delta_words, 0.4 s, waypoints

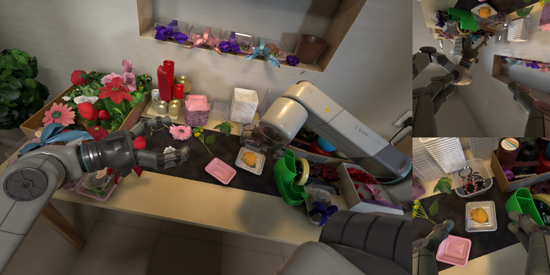R 243 445 426, 20 85 49, 92 1 -39, 96, tips 0 -57 145, 12 56 147, -12 56 146. L -31 320 310, 89 -1 45, -45 0 89, 95, tips 0 57 145, 12 -55 147, -12 -56 147. Camera 582, 10 71 70, 99 -14 0

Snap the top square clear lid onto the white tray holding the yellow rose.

R left 4 up 17 near 9 tipaway 0 open 1t500500500i500500500m500499500 L right 0 close 1i500500500m500500500
